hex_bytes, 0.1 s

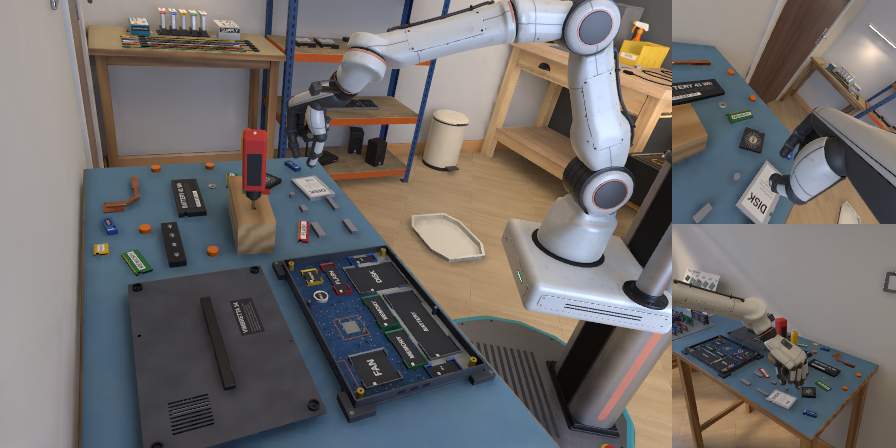R -17 463 1047, 0 100 -1, -67 1 74, 19, tips 22 38 177, 22 94 178, 9 62 106, -14 57 94, -31 56 85. Base. Camera 1345, 7 52 85, 99 -13 0

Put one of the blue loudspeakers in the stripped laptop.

7BC89080C800800800DC4800800800800800800800800800800800800800800800800800800
